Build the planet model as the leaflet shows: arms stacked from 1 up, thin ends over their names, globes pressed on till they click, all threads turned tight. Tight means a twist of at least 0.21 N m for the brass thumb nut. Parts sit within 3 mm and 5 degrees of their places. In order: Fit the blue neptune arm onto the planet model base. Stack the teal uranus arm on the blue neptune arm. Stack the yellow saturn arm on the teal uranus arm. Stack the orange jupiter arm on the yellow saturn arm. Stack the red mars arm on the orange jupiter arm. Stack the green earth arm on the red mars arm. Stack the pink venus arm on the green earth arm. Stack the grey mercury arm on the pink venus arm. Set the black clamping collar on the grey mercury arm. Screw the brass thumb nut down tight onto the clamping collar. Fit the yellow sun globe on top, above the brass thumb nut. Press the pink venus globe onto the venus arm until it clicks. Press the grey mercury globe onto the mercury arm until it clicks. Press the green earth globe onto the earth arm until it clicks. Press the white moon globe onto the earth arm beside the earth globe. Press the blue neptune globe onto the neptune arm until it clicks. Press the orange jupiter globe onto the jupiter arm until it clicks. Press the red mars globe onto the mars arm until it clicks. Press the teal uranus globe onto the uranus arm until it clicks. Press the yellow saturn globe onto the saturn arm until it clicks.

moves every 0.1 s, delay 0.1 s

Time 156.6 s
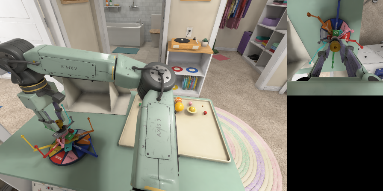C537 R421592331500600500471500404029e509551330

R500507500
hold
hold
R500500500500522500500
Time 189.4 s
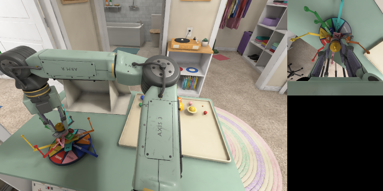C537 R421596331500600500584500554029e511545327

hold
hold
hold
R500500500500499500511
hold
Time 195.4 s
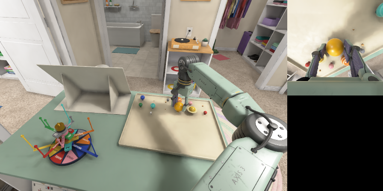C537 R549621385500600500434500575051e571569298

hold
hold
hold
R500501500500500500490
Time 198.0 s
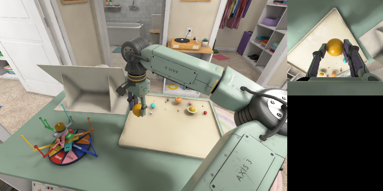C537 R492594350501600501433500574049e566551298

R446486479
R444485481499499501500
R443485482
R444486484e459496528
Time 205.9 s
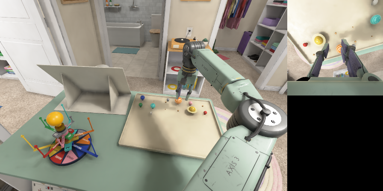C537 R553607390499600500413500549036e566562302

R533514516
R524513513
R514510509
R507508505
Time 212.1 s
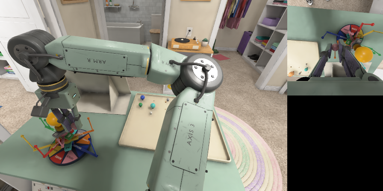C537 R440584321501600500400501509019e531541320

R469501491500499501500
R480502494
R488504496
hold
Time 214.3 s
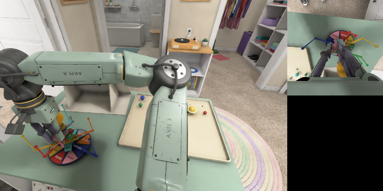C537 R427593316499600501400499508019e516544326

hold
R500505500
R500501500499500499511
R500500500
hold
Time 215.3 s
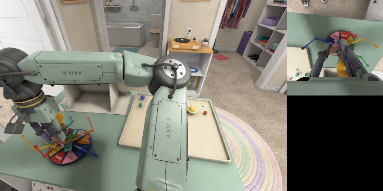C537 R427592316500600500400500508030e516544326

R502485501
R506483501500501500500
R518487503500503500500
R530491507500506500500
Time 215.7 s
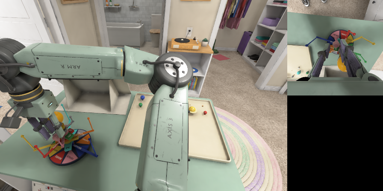C537 R428587316500600500400500508030e517542325

R541496510500514500500
R547499513500523500500
R550502515500529499500e549497475
R551504517500533499500e547496471
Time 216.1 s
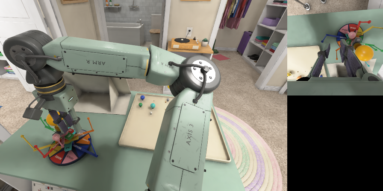C537 R445584320500600501404499528030e533542320

R547505518500535500500e541497471
R545505519499536500500e536497470
R543506520499537499500e530498472
R540506521500537499500e525510482
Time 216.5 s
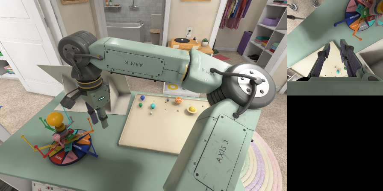C537 R464586327500600501427499568030e552541307

R538505522501538499500e522511485
R538506523500539500500e519503481
R536506523500538500500
R535506525500539500500
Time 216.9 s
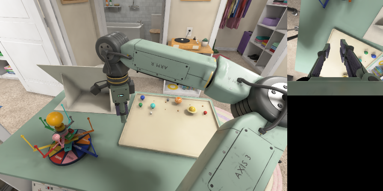C537 R483589338500600500482500598030e563544298

R534505526500539499500e510507492
R532505526500538499500e508510496
R531506528500539499500
R530506529501539499500
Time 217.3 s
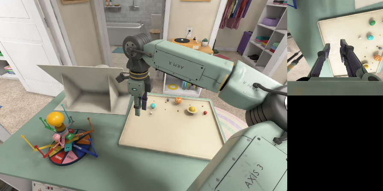C537 R496591347500600499533501595030e567545293

R530505531501540500500
R529505532501539500500e501508505
R529506534501539499500e499512511
R527507535500538499500
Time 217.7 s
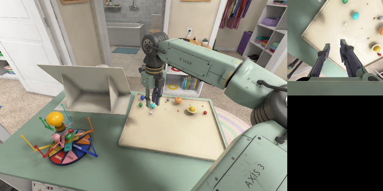C537 R511593362500600499584501554030e567545293

R525507536500537500500
R525507538501537500500
R525510541501537499500
R524512543501535499500
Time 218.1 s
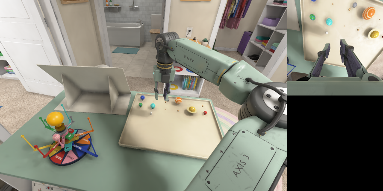C537 R523596378499600499600501500030e564547298

R523516545501534499500
R522520545501531499500
R517524540501524499500
R513527533501517500500
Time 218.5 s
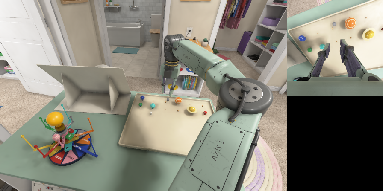C537 R533603396500600499587500451030e555551310

R509528524501510500500
R504526515
R500520507
R500512503
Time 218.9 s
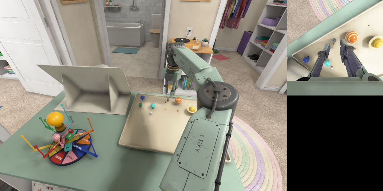C537 R538614407499600499577500437030e548559318

R500505501
hold
R499500500
hold
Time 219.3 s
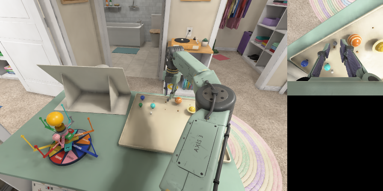C537 R538618408500600500578500437030e549561318

hold
R500504500
R499509500
R499515500
R499518500
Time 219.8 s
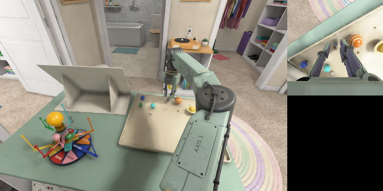C537 R537620408500600500578500437030e549562318

R500515500
R500510499
R500504500
hold
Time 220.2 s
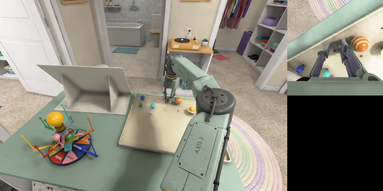C537 R537626408500600500578500437030e550564318

hold
R500500500500500500470
hold
hold
hold
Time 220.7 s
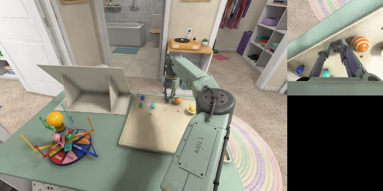C537 R537626408500600500578500437025e550565318

hold
hold
hold
hold
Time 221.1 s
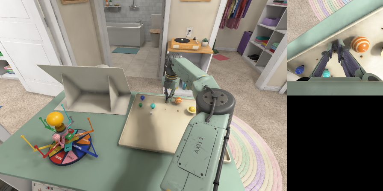C537 R537626408500600500578500437013e550565318

hold
hold
hold
hold
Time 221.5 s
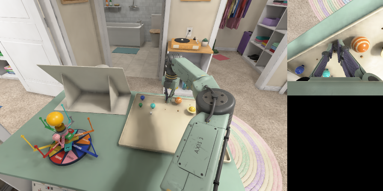C537 R537626408500600500578500437012e550565318

R500494500
R500489499
R497484495
R494481488
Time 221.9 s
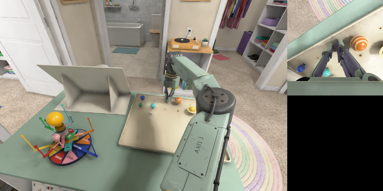C537 R537624408500600500578500437012e550563318

R487480477500498500500
R480480467500496500500
R473480459499495500500
R468481454499493501500
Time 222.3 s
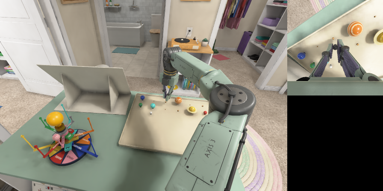C537 R533616401500600501579500439012e556556311

R463482452499491501500
R461483454499490501500e513497484
R458484456498489501500e509502491
R456485458498489500500e502495494
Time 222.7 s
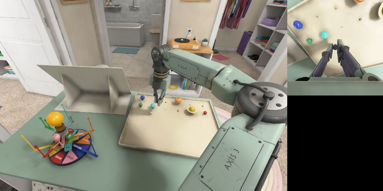C537 R517607379500600501586500450012e564550301

R454484462499489500500e495489499
R450484463499488501500e493498507
R448484467499488501500e489505516
R446485470499487501500e483501519
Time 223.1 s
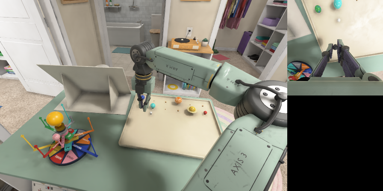C537 R497600362500600501594500465012e563547300

R445484475499488501500e475492520
R443483477499488500500e469488522
R442484480500489500500e464488524
R442486484500490501500e461492525
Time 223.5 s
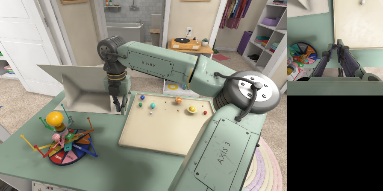C537 R477594351500600500598500480012e553544308

R439486487500490501500e454504531
R441487491500491501500e450505529
R444489494500493501500
R450491496500495501500
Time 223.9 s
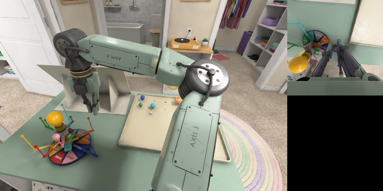C537 R451588344500600500600500496012e533544320

R459495498
R466498500
R478501501
R488503500
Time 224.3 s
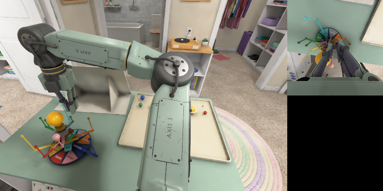C537 R429585343500600499600500502012e516541325

R495503500500500500500
hold
hold
hold
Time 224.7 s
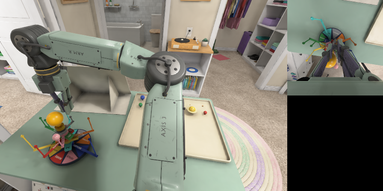C537 R426585343500600499600500502012e513542326

hold
R500503500
R500507500
R500512500
R500513500
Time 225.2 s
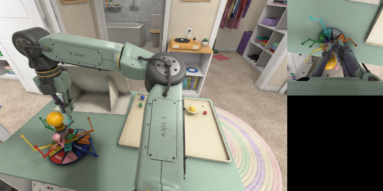C537 R426588343500600499600500502012e513542326

R500512500
R500510500
R500508500
R500508500
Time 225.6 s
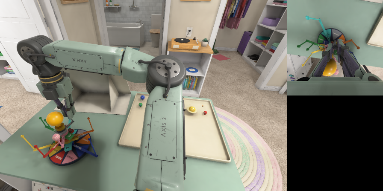C537 R426593343500600499600500502012e514544327

R500508500
R500510500
hold
R500510500
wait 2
R500505500
R500501500500500500511
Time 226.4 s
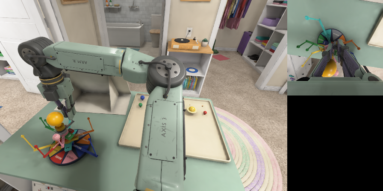C537 R426593343499600500600501502012e514545327

R500500500
R500499500500500500500
hold
hold
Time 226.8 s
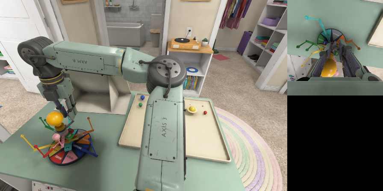C537 R426593343500600500600500502024e514544327

hold
R500495500
R500490500
R502485499
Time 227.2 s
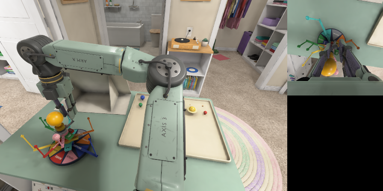C537 R426591343500600500600500502024e514544326

R507483499
R519485499
R531489499500500500513e527500493
R544493500
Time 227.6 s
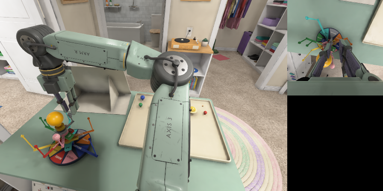C537 R432585343499600500600500502024e517541325

R553496503
R558497507
R558499512
R556501520
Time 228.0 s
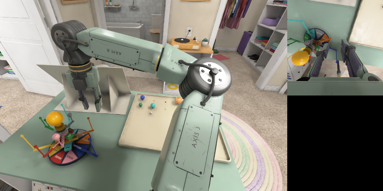C537 R454583345499600500600501502037e536543318

R554503526
R548503532
R544504538e514513496
R538507544
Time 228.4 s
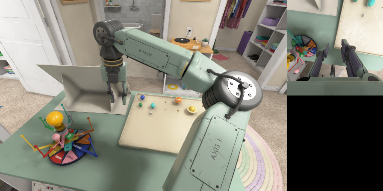C537 R474583354499600500600501502037e551548312

R533512548
R527517550
R522521551
R517527548501500499500
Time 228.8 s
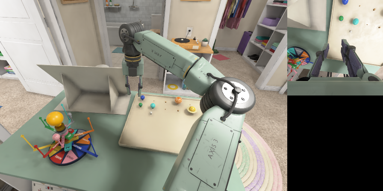C537 R491589377499600499600501502037e551553314

R511532540
R506536531
R503539522
R501536511
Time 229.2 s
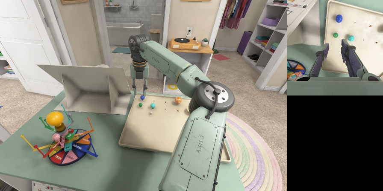C537 R495603392500600499600500502037e546560320

R499531505
R499521501
R499513500
hold
